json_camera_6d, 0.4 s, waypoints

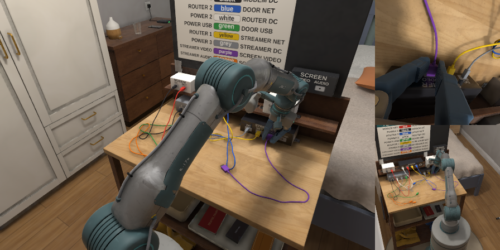R 320 47 1001, -12 70 71, -81 -48 33, 19. Base. Camera 645, -5 -83 -56
{"arm": {"position": [0.320, 0.047, 1.001], "rotation": [-0.567, 0.537, -0.625, -0.815, -0.477, 0.329], "gripper": 0.019}, "base": [0.000, 0.000, 0.000]}

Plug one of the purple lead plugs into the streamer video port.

{"arm": {"position": [0.319, 0.048, 1.001], "rotation": [-0.568, 0.535, -0.626, -0.814, -0.479, 0.329], "gripper": 0.034}, "base": [0.000, 0.000, 0.000]}
